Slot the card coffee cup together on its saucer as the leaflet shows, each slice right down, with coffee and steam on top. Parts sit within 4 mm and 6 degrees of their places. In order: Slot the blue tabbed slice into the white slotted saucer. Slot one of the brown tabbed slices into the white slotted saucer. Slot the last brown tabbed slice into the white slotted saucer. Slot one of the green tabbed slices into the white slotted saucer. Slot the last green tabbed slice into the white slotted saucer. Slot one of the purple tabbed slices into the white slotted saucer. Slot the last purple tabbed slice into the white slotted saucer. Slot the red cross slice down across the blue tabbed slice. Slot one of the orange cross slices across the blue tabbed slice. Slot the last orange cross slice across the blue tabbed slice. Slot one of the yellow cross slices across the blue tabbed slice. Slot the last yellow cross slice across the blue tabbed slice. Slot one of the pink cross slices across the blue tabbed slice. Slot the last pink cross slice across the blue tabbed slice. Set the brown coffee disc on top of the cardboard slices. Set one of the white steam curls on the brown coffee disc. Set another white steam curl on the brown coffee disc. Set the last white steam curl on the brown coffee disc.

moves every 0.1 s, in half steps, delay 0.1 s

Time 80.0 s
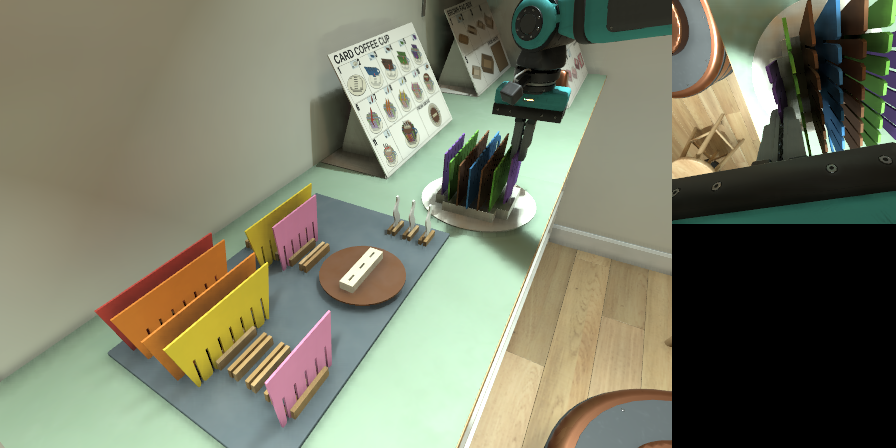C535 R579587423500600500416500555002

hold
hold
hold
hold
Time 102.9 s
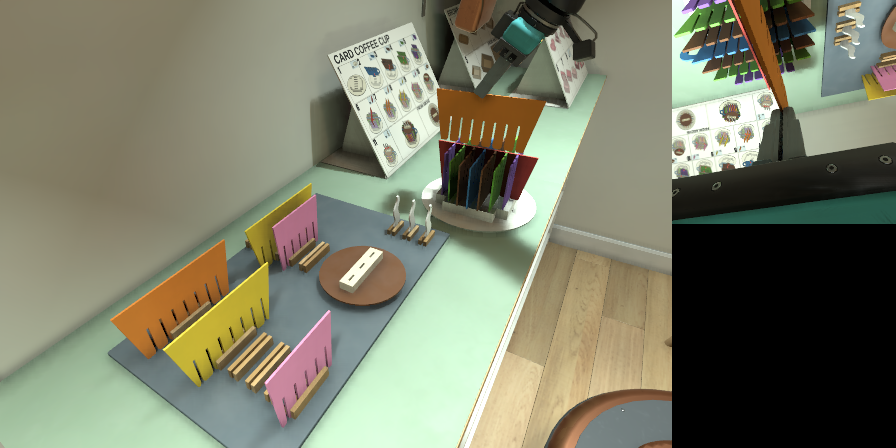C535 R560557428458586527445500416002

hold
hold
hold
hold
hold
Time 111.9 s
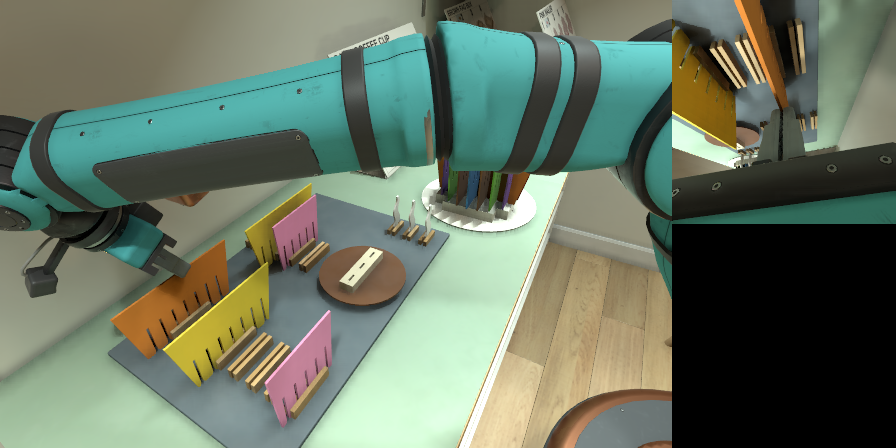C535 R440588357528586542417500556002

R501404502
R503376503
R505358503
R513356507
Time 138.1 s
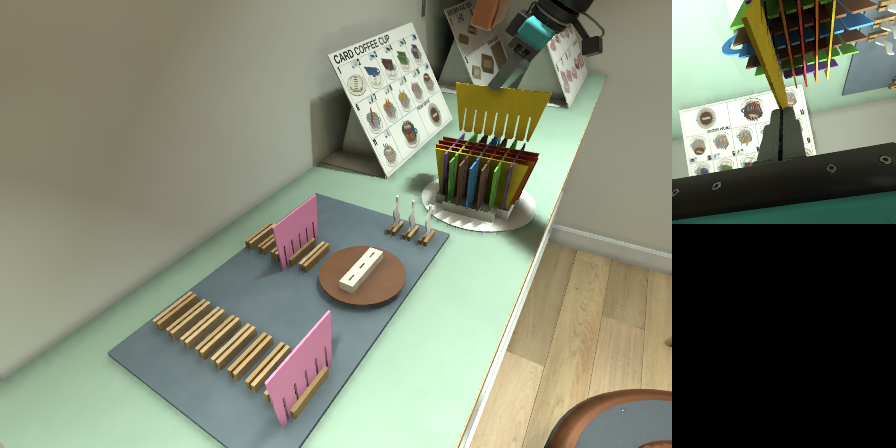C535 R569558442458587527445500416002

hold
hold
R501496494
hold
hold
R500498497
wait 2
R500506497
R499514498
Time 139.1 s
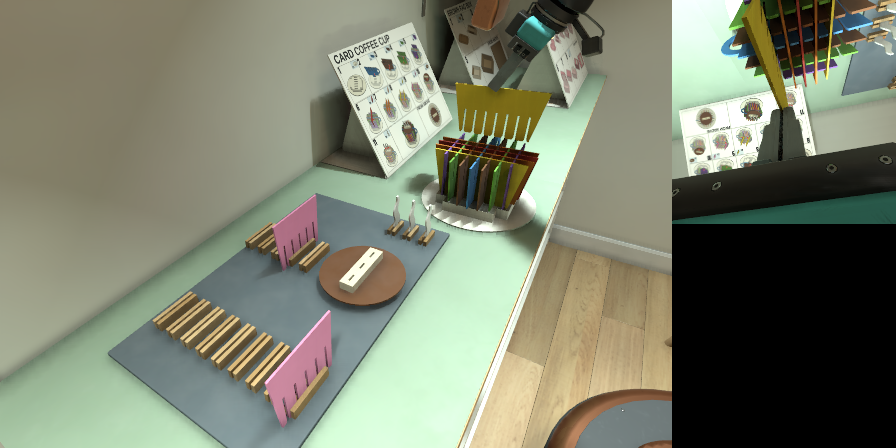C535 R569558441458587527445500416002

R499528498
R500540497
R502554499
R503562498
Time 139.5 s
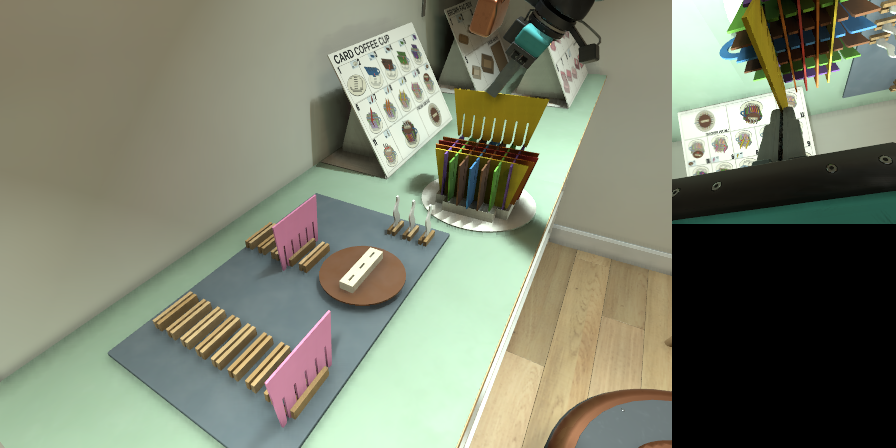C535 R569562441458587527445500416002

R502568499
R500572497
R500572497
R502572496
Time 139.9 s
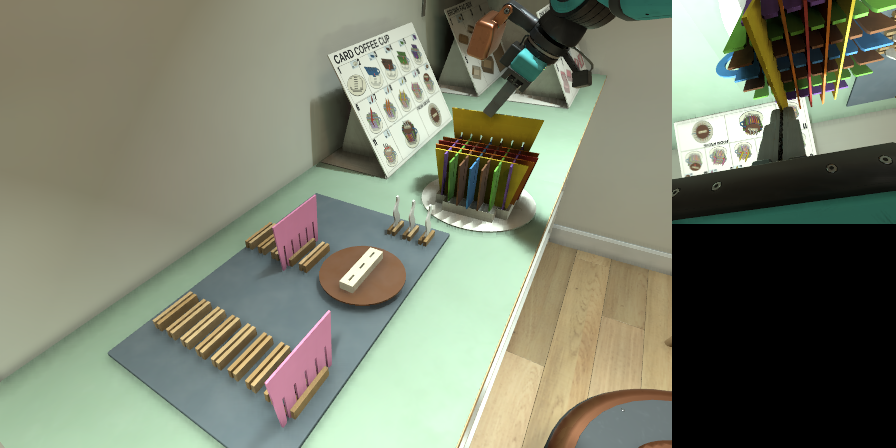C535 R569573442458587527445500416002

R503562498
R503550498
R502530499
hold
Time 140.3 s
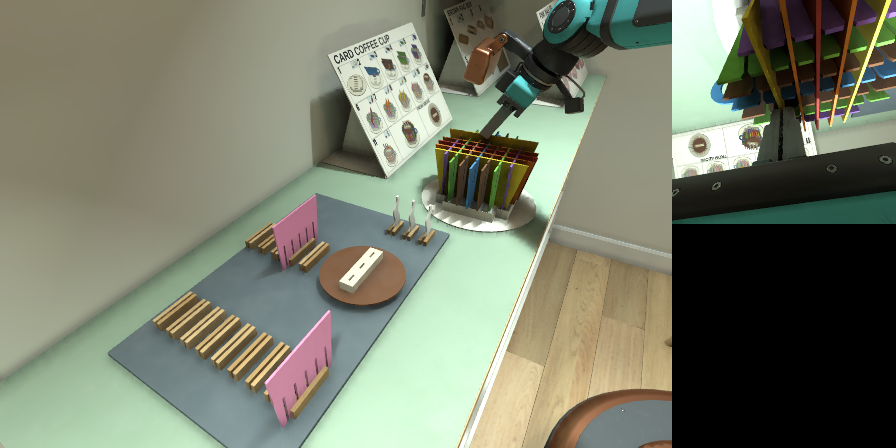C535 R569583442458587527445500416002

R500504497
hold
hold
R500500497500500500515
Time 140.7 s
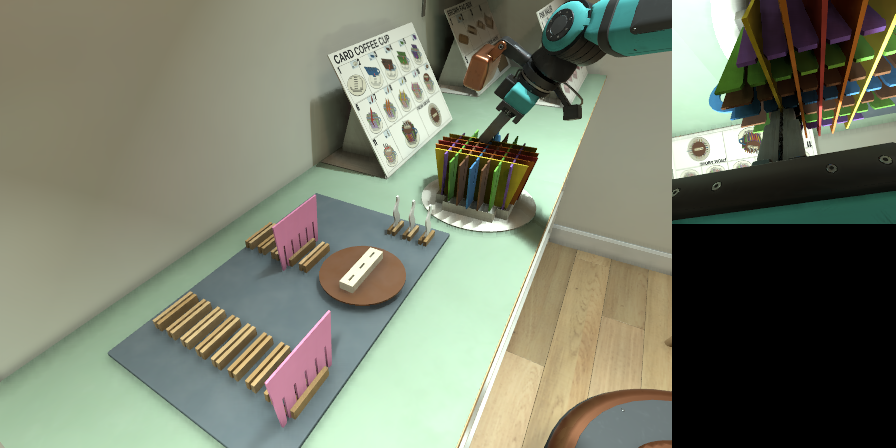C535 R569584441458586528445500416002

R502500499500500500508
hold
hold
hold
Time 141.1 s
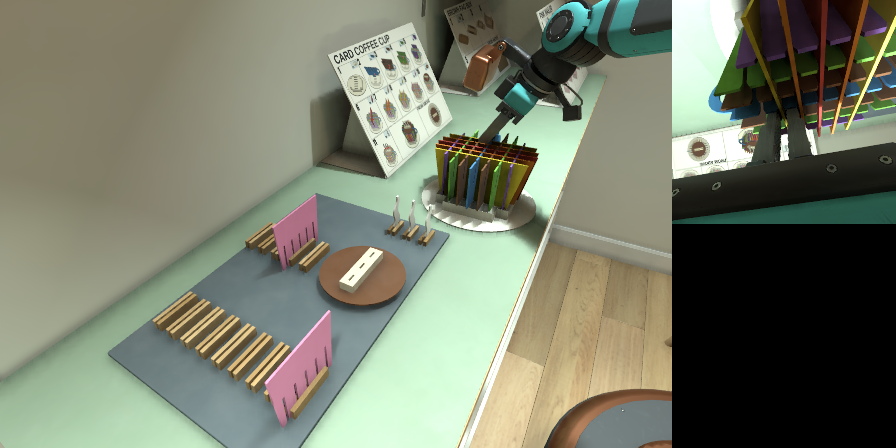C535 R569584442458586528445500416010

hold
R499484496
R498458494
R489442483500504500500
R478442466500512500500
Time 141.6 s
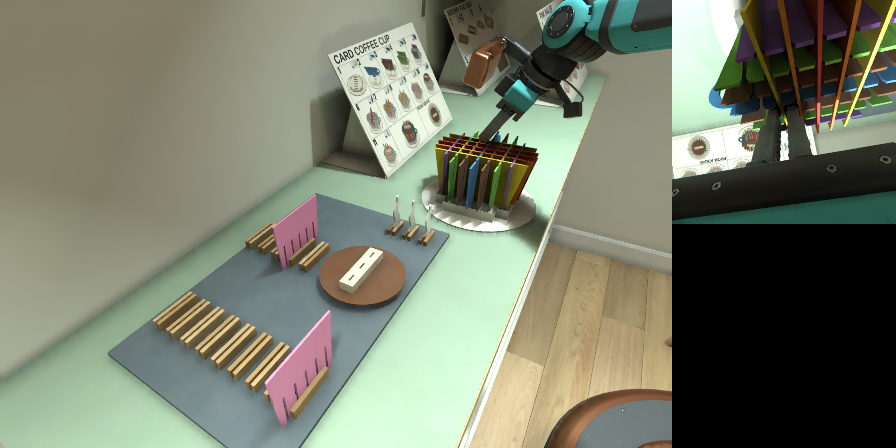C535 R568580441458586528445500417009

R458458441500524500500
R440476414500534500500
R424488394500542500500
R416494384500546500500
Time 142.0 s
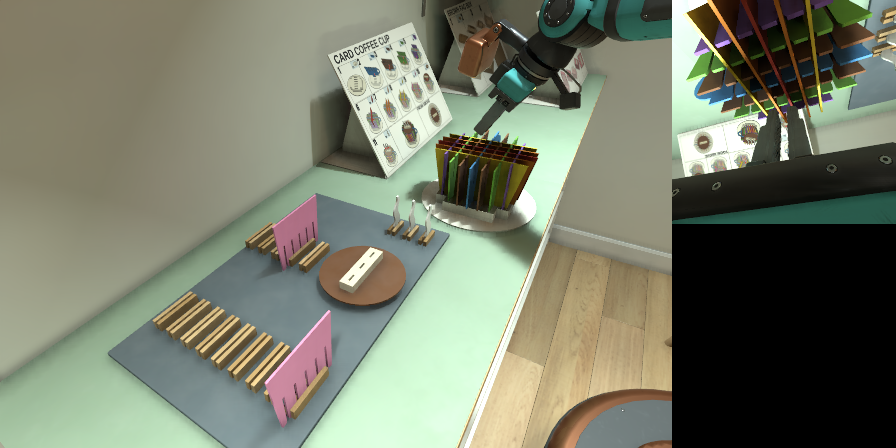C535 R561575431463587533433500426009

R412496380500548500505
R413496379502548501500
R413496378502548501500
R414498378501548503500
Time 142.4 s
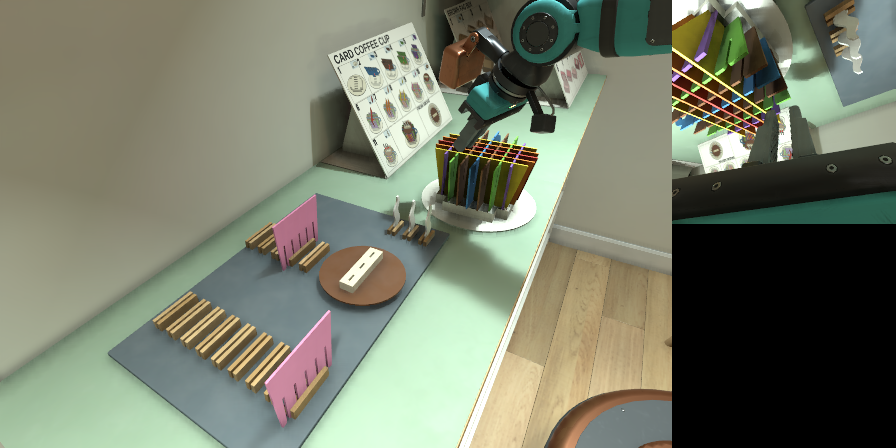C535 R547575413473587542417501445014

R412496377499548502500
R413496378499548502500
R412498378499548502500
R413498376499548502500
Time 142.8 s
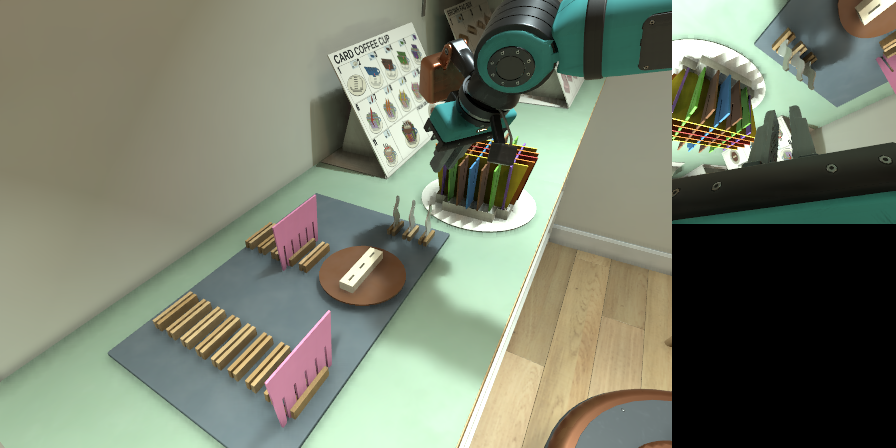C535 R534575394484586548405500467014

R413500376500548500500
R413498374498550500500
R412500375498550500500
R412498375498550500500
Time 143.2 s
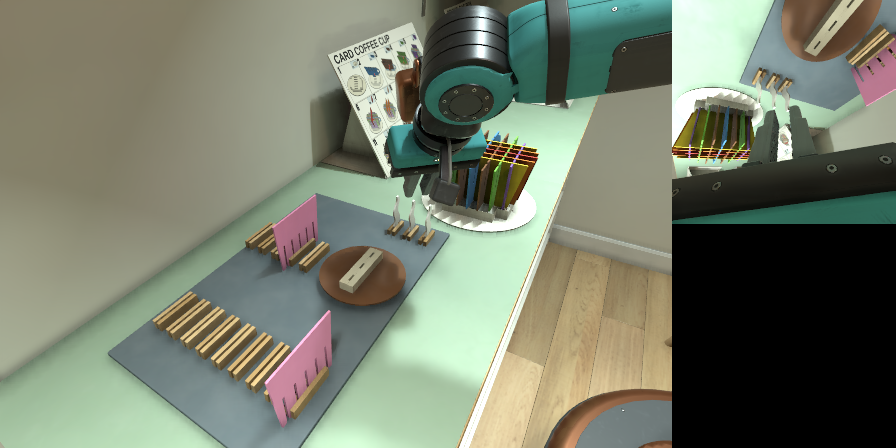C535 R520575375496586551400500493014

R414500375498548500500
R414500375498548500500
R413500373498548500500
R412500373498550498500
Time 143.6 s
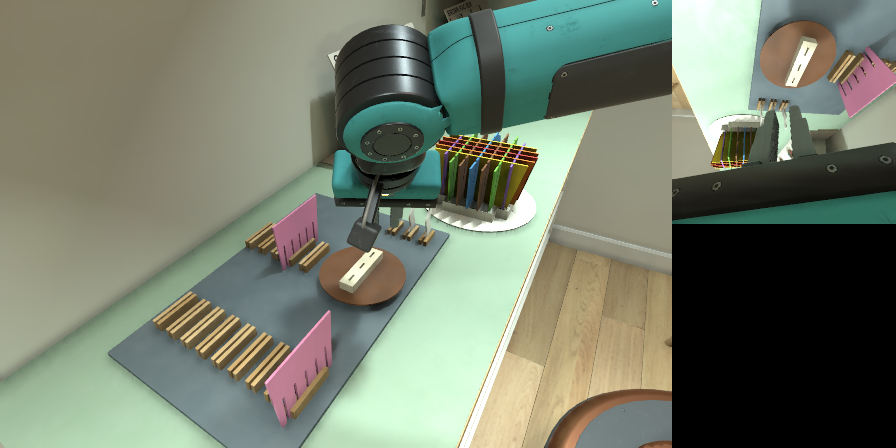C535 R507575357508586550402499518014

R414500374498550499500
R417500376497550499500
R425502388497548499500
R436506404497544499500
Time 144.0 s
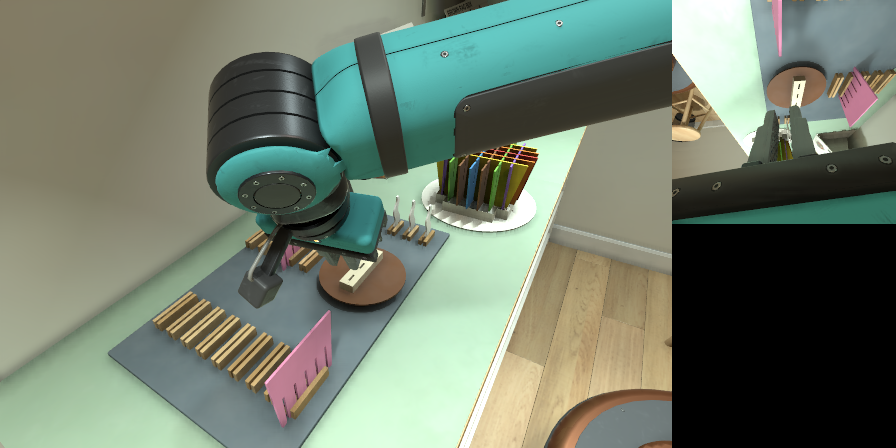C535 R494575338521586546409499542014

R449518423497536499500
R460536440
R472540459
R483532475
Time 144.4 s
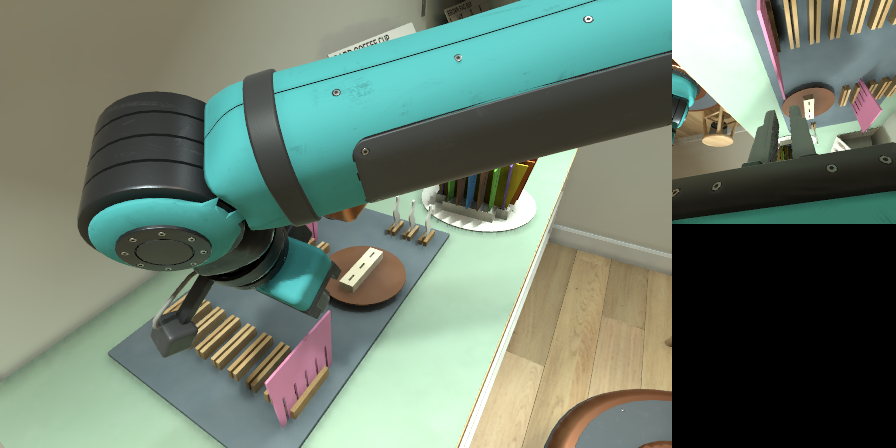C535 R486579327528586542417500556014

hold
hold
hold
hold
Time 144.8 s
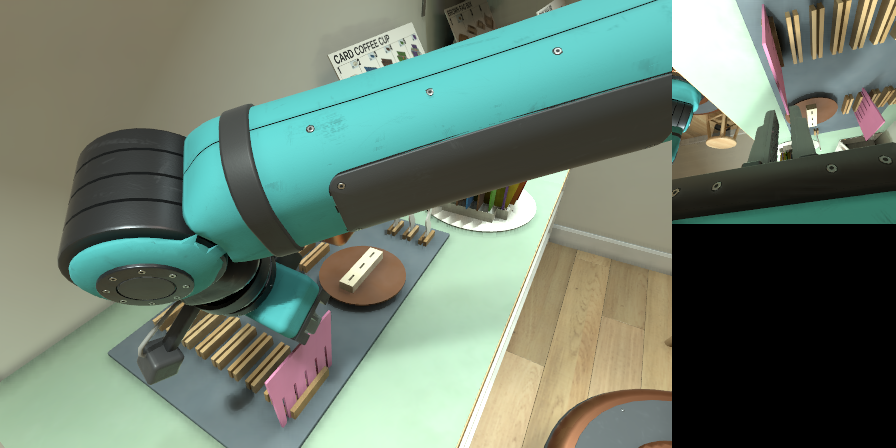C535 R485581325528586542417500556014

hold
hold
R503498503
R504498505
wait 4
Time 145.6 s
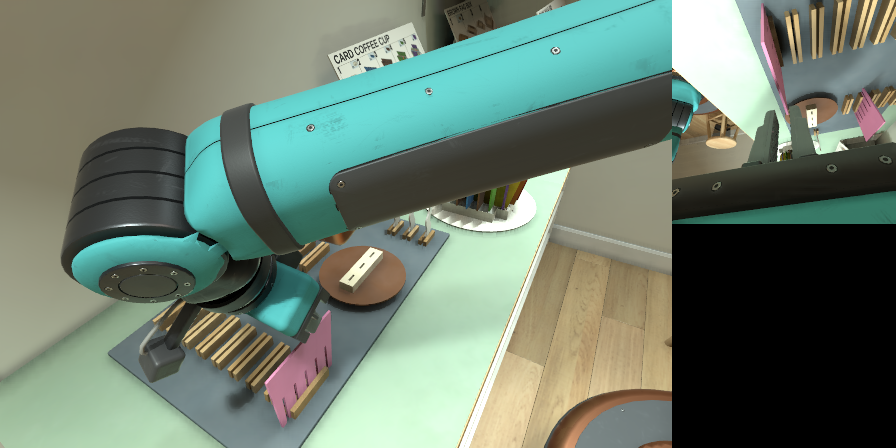C535 R485581326528586542417500556014

R504514502
R504528502
R504538502
R501538502
R501526502
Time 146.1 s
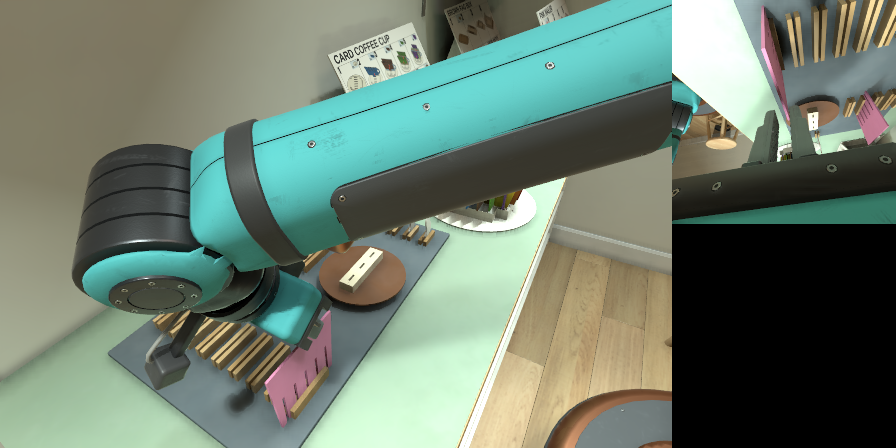C535 R486586326528586542417500556014

hold
hold
R503498500500500500486
R503498500
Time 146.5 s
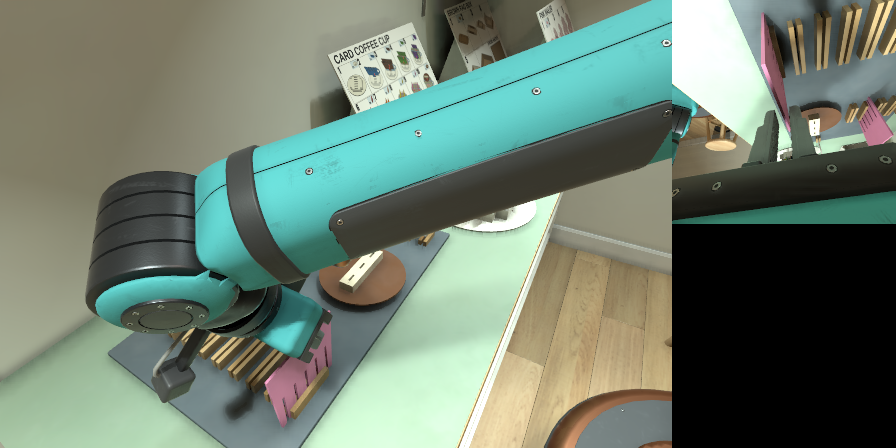C535 R486588326528586542417500556014

hold
hold
R501494502
R501472502
R501442502
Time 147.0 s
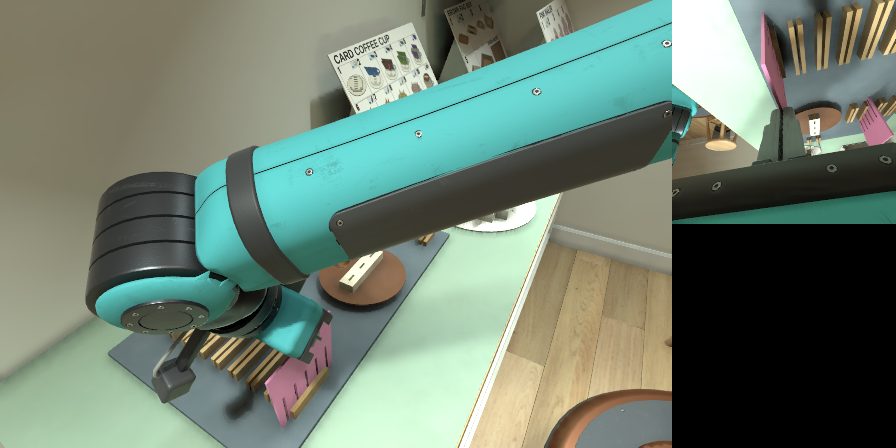C535 R485588326529586542417500556002

R503404500
R504376502
R507358505
R510356512
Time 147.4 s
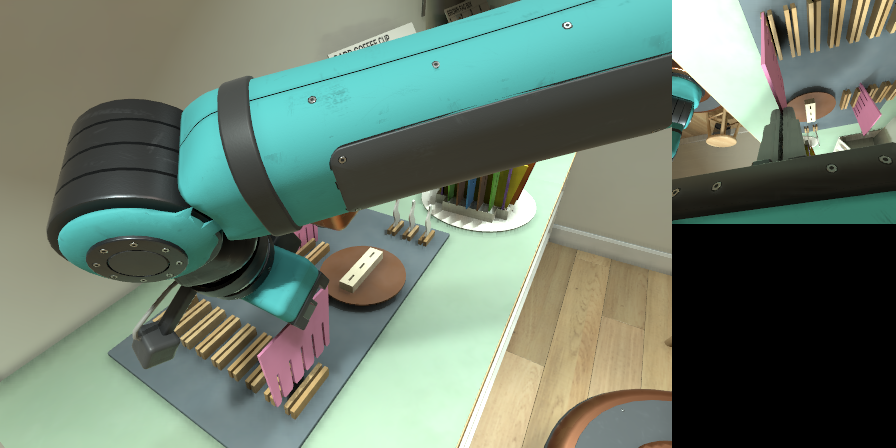C535 R485572326528586542417500556002

R524376529500492500500
R538404549500484500500
R552438568500470500500
R560462582500460500500
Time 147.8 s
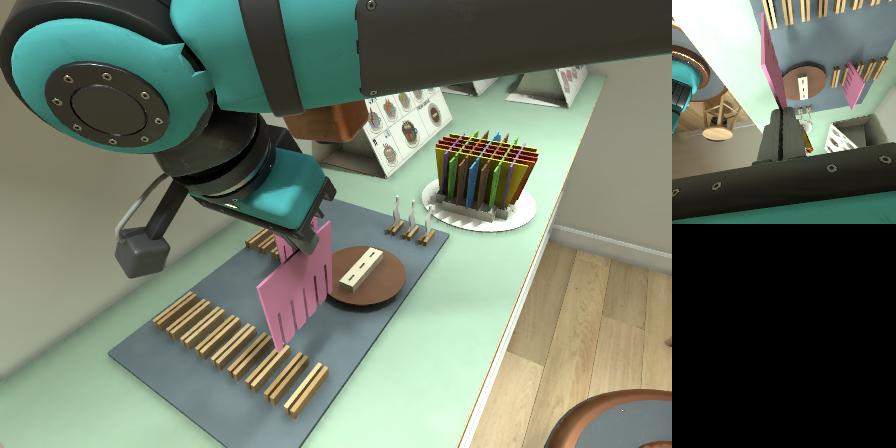C535 R490556332526587543414501550002

R569482594501452502500
R575490604501448502500
R581496611501446502500
R583496614501446502500
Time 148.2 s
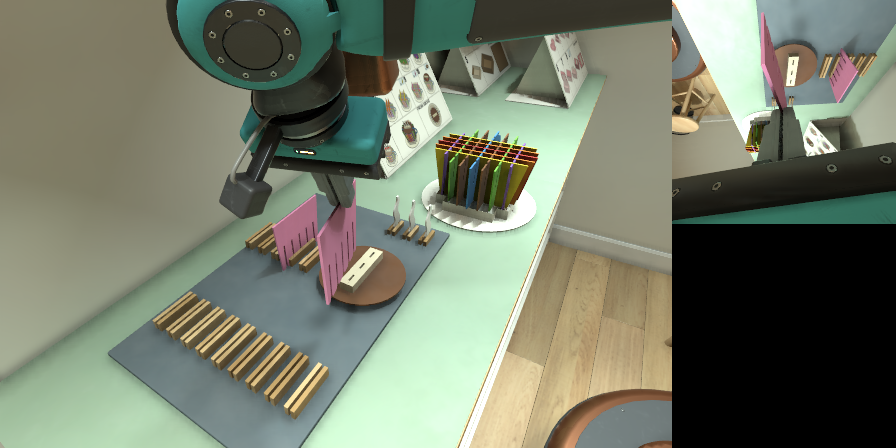C535 R500554347514587548404501527002

R583498614501446502500
R583496613502446501500
R584496613502446502500
R583496611502446502500
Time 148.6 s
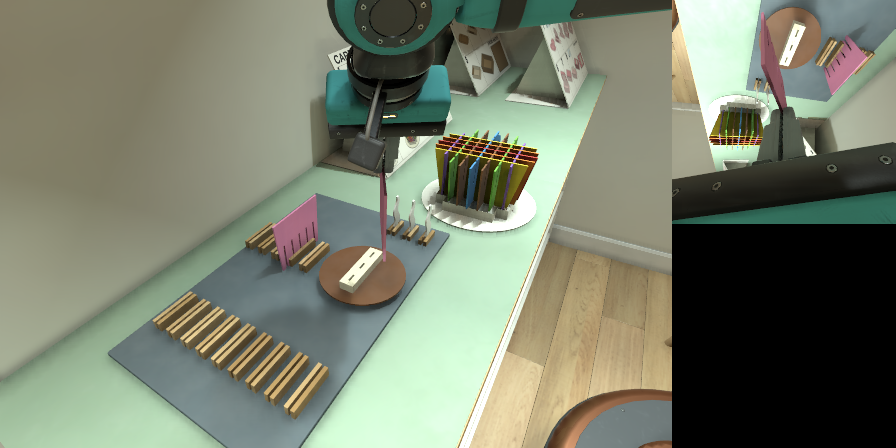C535 R512554364500587549400500499002

R584498610502446502500
R584498610502446500500
R585498610502446500500
R583496609502446500500
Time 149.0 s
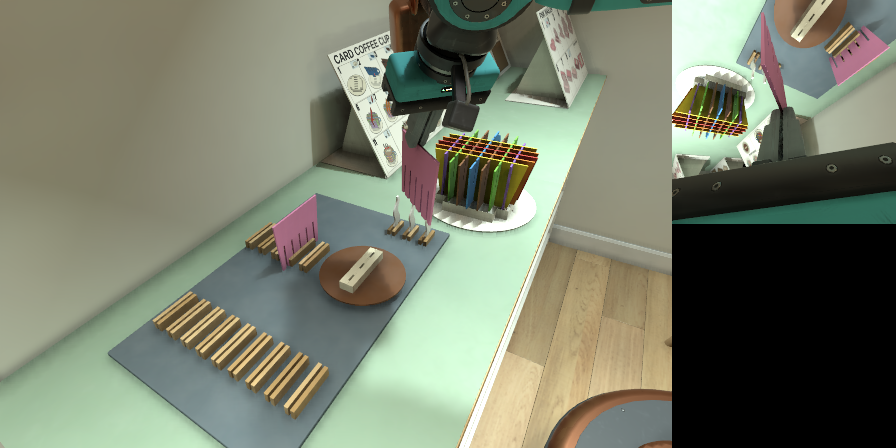C535 R525554381486587547404500470002

R585498610502446502500
R585496608501446502500
R585498609502448501500
R585496607502448501500
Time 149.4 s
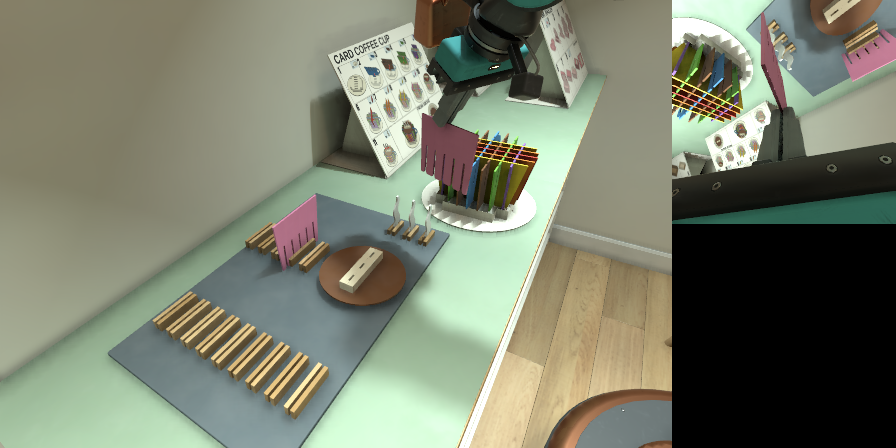C535 R537554397472587541417500444002

R578498600502448501500
R570498590502448501500
R561500575502452501500
R553502564502458501500
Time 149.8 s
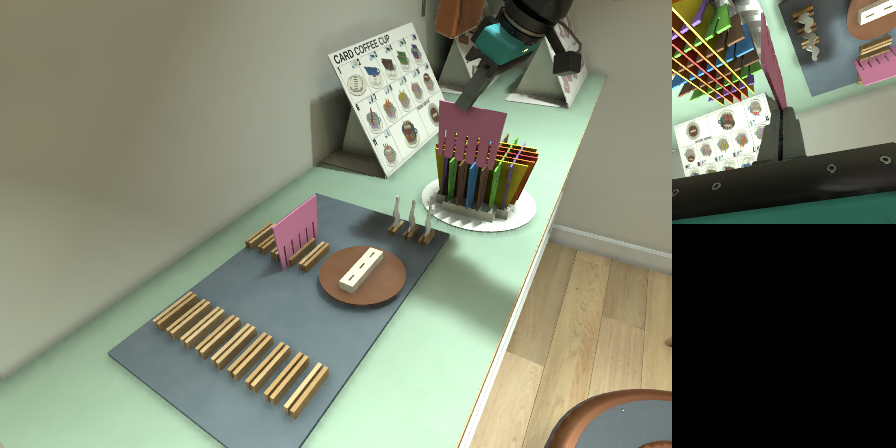C535 R548554411462587532435500424002

R547514557501470501500
R543522550
R532522536
R519514521
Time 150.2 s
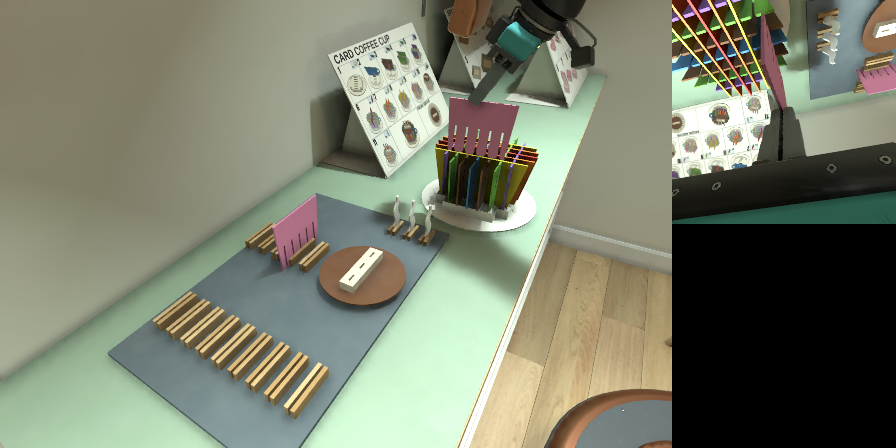C535 R555557420458586527445500416002

hold
hold
hold
hold
hold
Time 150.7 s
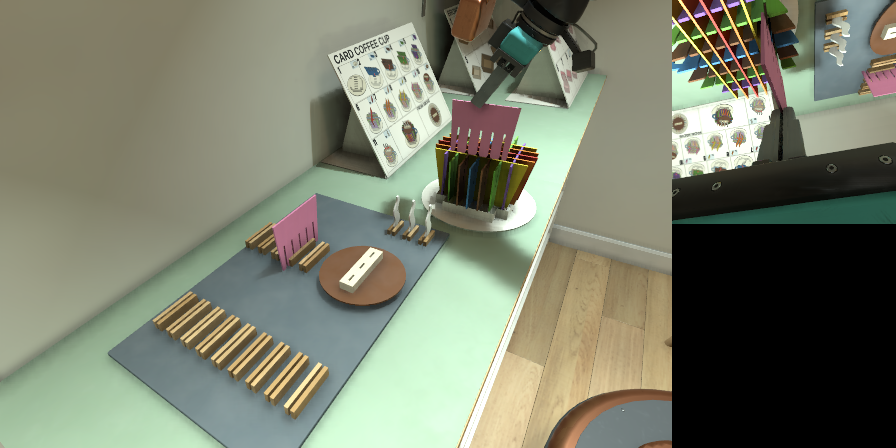C535 R555558421458586527445500416002

hold
R501498494
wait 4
R500506500
R500516500
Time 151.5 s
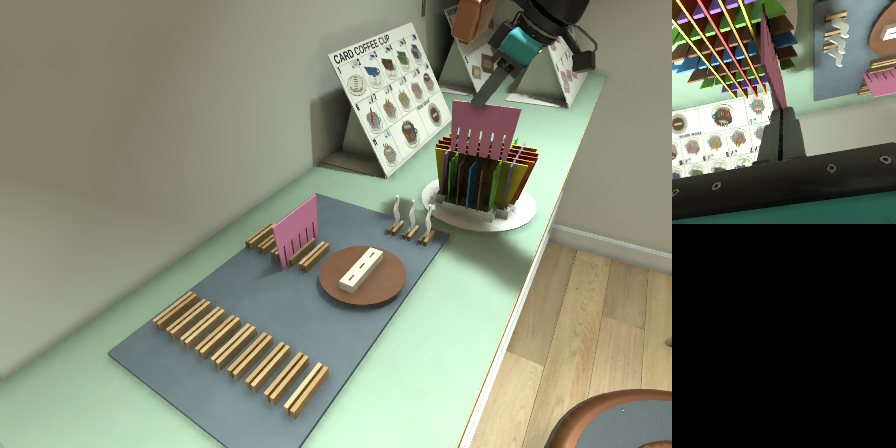C535 R555558420458586527445500416002

R500530500
R502540499
R502552499
R502562499
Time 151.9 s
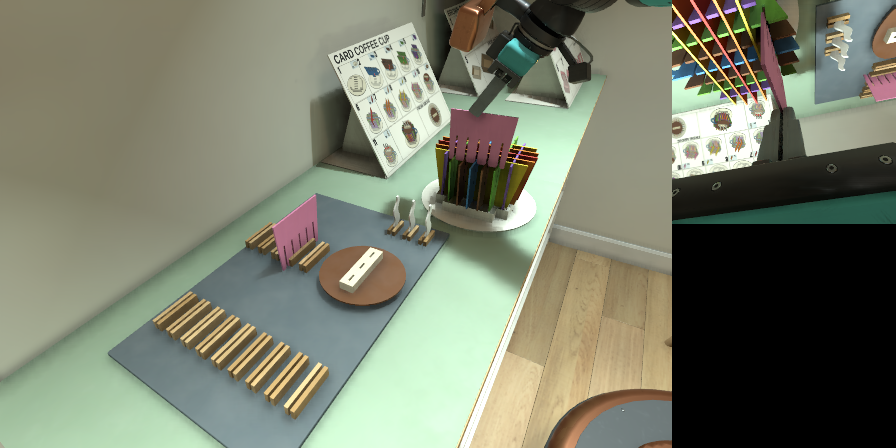C535 R555563421458586527445500416002

R502570499
R502572499
R503574498
R503570498
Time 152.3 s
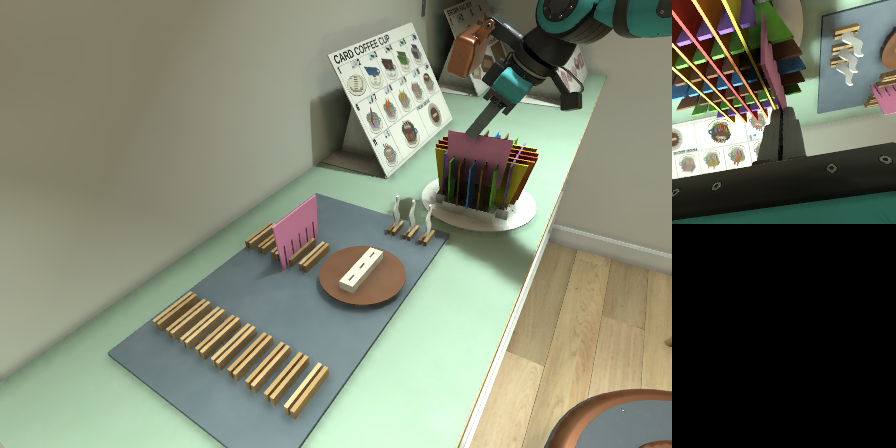C535 R555574421458586527445500416002

R503562498
R502548499
R500530497
hold
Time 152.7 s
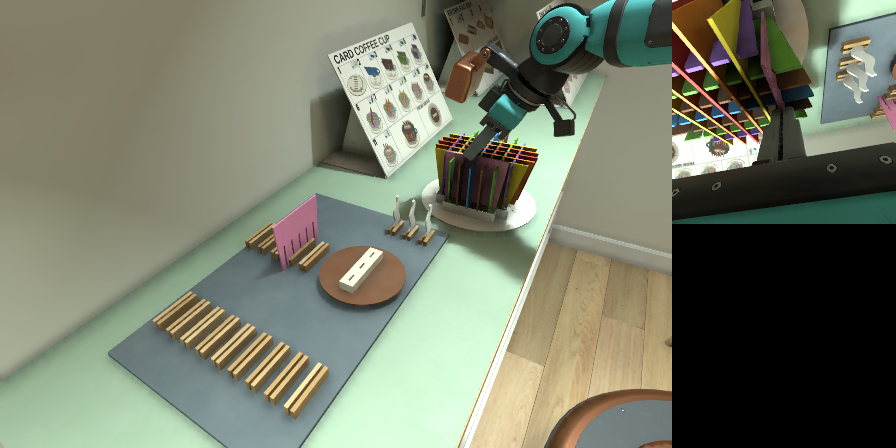C535 R555583421458586527445500416002

hold
hold
R502500499499500498514
R502500499499500498508
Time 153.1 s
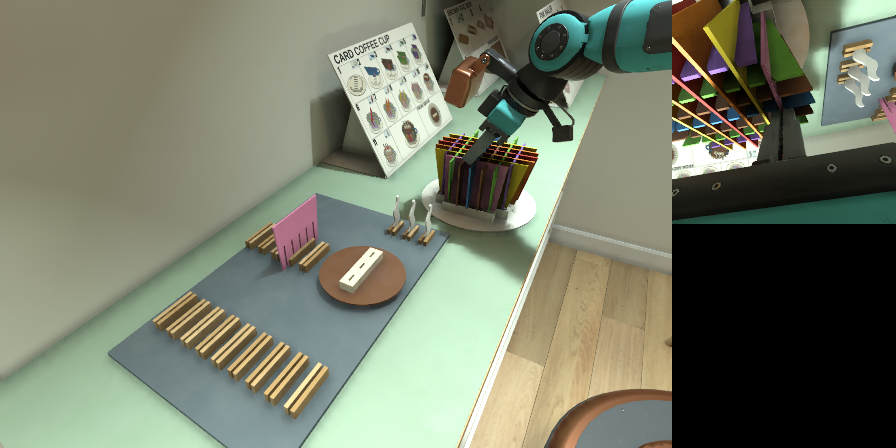C535 R555584421458586527445500416014

R502496499
R499474498
R495452497500502500500
R478442492500508500500
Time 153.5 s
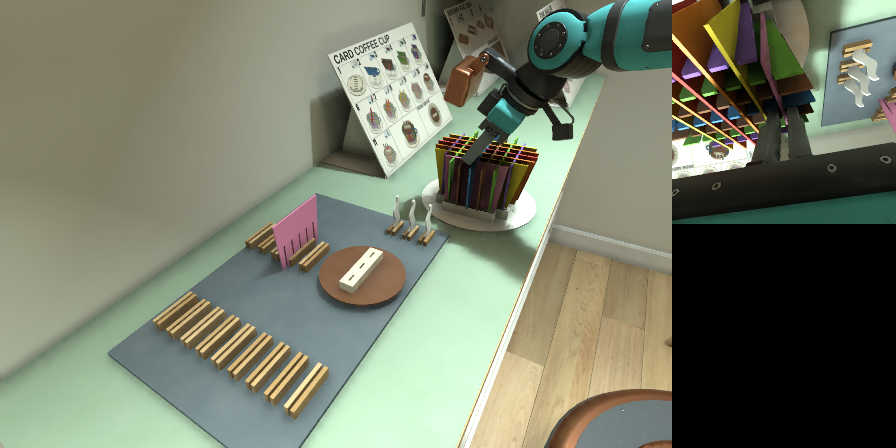C535 R555582421458587527445500416009

R463448486501518502500
R447466481500530500500
R436482480500542500500
R427492477500548500500
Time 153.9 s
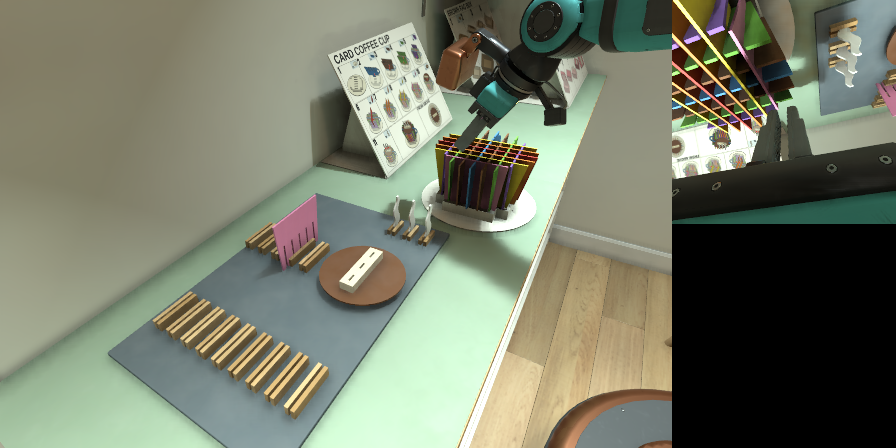C535 R548576418462587532435500424009

R419494474501552501505
R414496471502552501500
R413498470502554501500
R411498469502554501500
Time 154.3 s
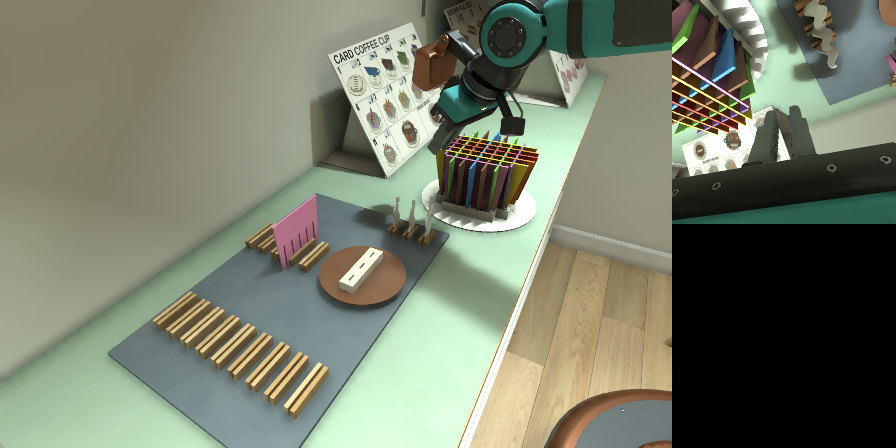C535 R536575415473587541417500444014

R412496470502554501500
R411498468500552500500
R411496469500552500500
R412498467500552500500
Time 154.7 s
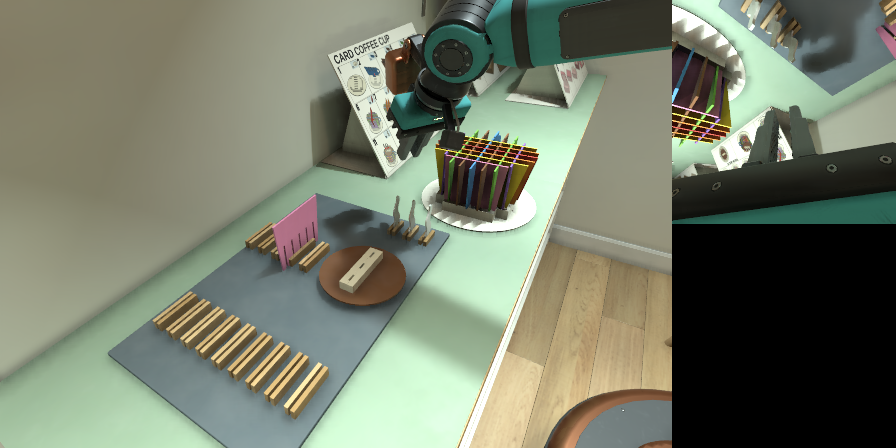C535 R522575410485587548405501470014

R413498468500554500500
R412498466500554502500
R412498467500554502500
R412498465500554500500
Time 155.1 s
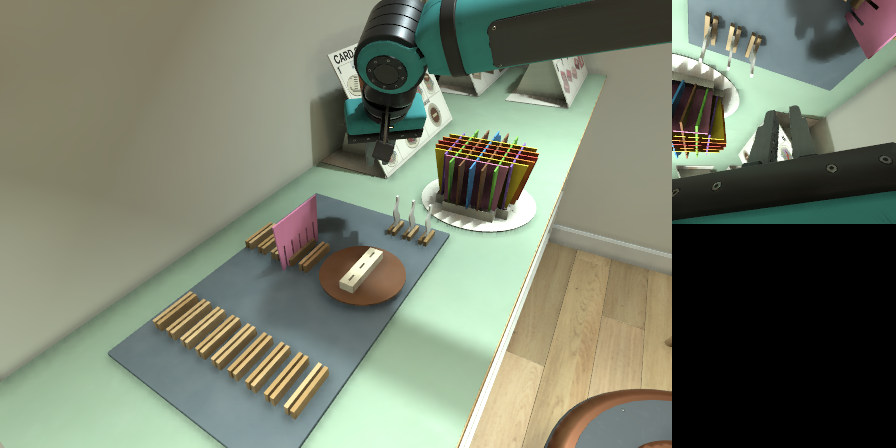C535 R508575405499587550400500497014

R414498465500552500500
R413498465500552500500
R415500465500552500500
R422500468500554500500
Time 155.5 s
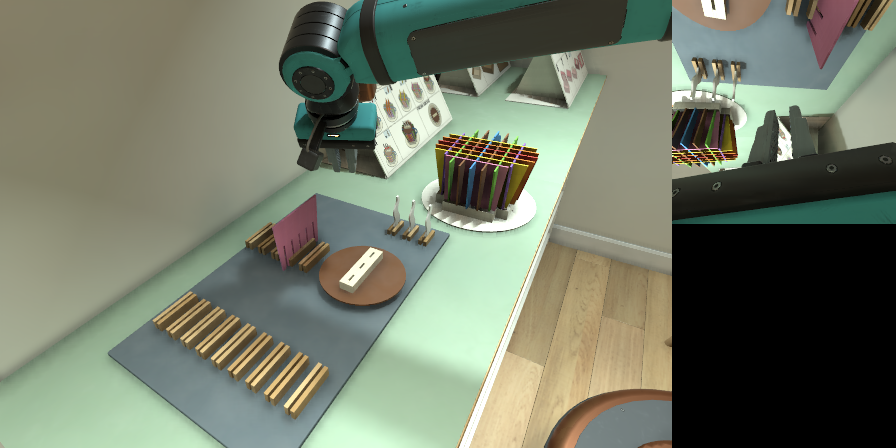C535 R495575400512587548403500525014

R432502471500552500500
R443504475500550500500
R449508477500542500500
R451524478499530498500
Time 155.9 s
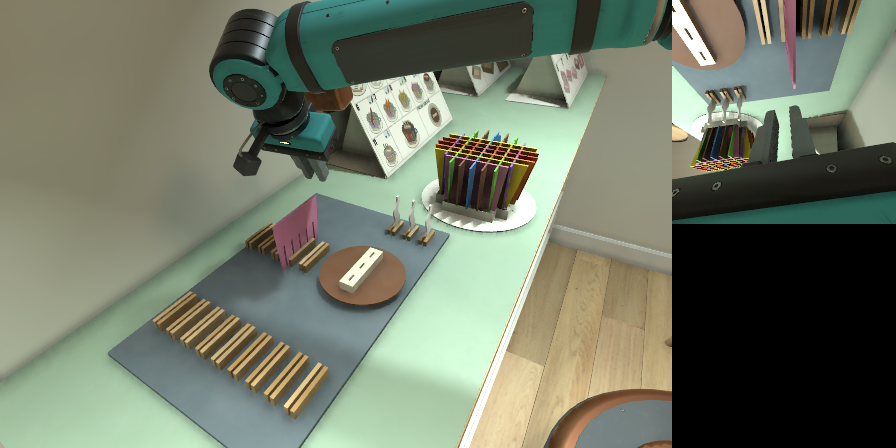C535 R485576396525587543413500550014

R454538483
R467536487
R481522492500502500500
hold
